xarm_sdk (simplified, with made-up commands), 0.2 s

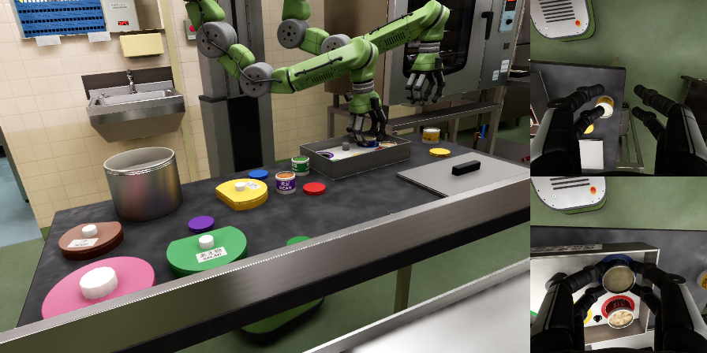R 443 153 44, 4 14 -99, 13 98 15, 30, tips 19 -23 146, 18 22 146, -18 23 146, -18 -23 146. L 449 409 124, 0 0 -100, 14 99 0, 41, tips 19 29 146, 18 -28 146, -18 -29 146, -18 29 146. Base. Camera 1144 -657 376, -79 48 -39, 54 84 -7
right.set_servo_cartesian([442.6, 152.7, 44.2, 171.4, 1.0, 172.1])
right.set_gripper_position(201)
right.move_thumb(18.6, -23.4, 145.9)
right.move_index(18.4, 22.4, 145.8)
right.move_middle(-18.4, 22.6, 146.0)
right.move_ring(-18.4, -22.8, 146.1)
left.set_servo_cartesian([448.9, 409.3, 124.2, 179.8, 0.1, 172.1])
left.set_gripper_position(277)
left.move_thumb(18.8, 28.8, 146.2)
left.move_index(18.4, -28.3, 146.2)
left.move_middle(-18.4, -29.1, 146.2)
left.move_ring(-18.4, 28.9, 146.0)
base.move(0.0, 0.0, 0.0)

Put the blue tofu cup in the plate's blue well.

right.set_servo_cartesian([442.5, 152.0, 44.1, 171.4, 1.1, 172.1])
right.set_gripper_position(101)
right.move_thumb(18.6, -21.4, 144.9)
right.move_index(18.4, 19.4, 144.8)
right.move_middle(-18.4, 19.6, 145.0)
right.move_ring(-18.4, -19.8, 145.1)
left.set_servo_cartesian([448.7, 409.1, 124.4, 179.8, 0.1, 172.1])
left.set_gripper_position(279)
left.move_thumb(18.8, 28.3, 146.2)
left.move_index(18.4, -28.5, 146.1)
left.move_middle(-18.4, -29.3, 146.2)
left.move_ring(-18.4, 29.4, 146.0)
base.move(0.0, 0.1, 0.0)
